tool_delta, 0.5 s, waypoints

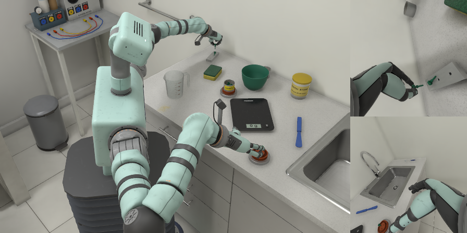R 185 735 774, 42 54 73, 72 29 -63, 81, tips 13 -10 103, 18 89 104, 3 90 105. L 184 959 1772, 4 83 56, -100 0 7, 2, tips 13 -27 104, 13 -48 106, 6 -37 61. Base. Camera 1031, -2 64 77, 100 4 0

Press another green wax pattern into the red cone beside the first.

R500500500500500500500 L533476430504500506498t501496499i501504499m500500498 B500500500
